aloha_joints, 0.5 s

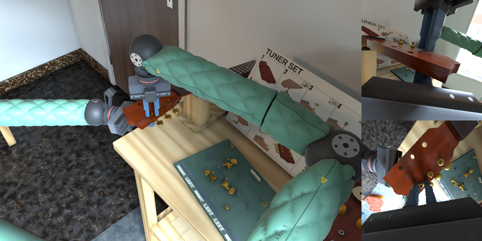R joints 102 18 -86 102 -78 95 -130, 677 117 1024, 0 0 -100, 57 -82 0, 16. L joints 79 64 -92 117 18 36 -118, 676 127 973, 6 -98 16, -100 -7 0, 0. Torso joints 518. Base. Camera 73 -295 1719, 62 33 -71, 46 -89 -1
[1.383, 1.111, -1.598, 2.050, 0.314, 0.627, -2.053, 0.00, 1.781, 0.318, -1.496, 1.775, -1.354, 1.662, -2.268, 0.15, 0.518, 0.000, 0.000, 0.000]

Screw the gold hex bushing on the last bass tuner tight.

[1.375, 1.110, -1.588, 2.050, 0.327, 0.630, -2.063, 0.00, 1.781, 0.318, -1.497, 1.777, -1.353, 1.662, -2.266, 0.00, 0.518, 0.000, 0.000, 0.000]
